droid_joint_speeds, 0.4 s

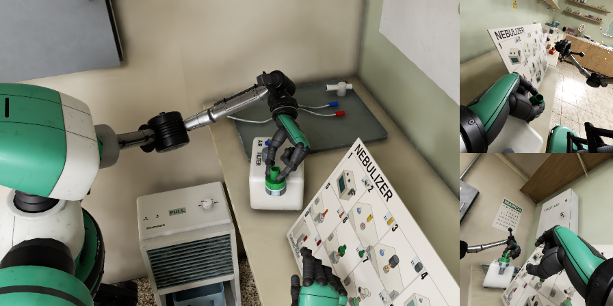R joints 32 38 -2 99 140 -61 -53, 515 -164 193, 8 96 -26, 31 22 92, 29, tips 15 17 124, 15 77 125, 6 44 74, -10 40 66, -21 39 60. L joints 75 34 -32 75 111 -94 4, 536 113 165, -59 -50 -63, -63 77 -2, 5, tips 17 -33 124, 17 -60 125, 7 -45 63, -10 -43 55, -22 -42 51. Torso joints 174. Base. Camera 363 -643 867, 8 77 -64, 99 -15 -7

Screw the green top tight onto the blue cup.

[-0.01, 0.00, 0.00, 0.01, 0.00, 0.00, 0.00, 0.70, 0.000, 0.000, 0.000, 0.000, 0.000, 0.000, 0.000, 0.000, 0.000, 0.000, 0.000, 0.000, 0.000, 0.000, 0.000, 0.30, -0.31, -0.12, -0.59, 0.05, -0.48, -0.43, 1.00, 0.000, 0.000, 0.000, 0.000, 0.000, 0.000, 0.000, 0.000, 0.000, 0.000, 0.000, 0.000, 0.000, 0.000, 0.000, 0.000, 0.000, 0.000, 0.000]
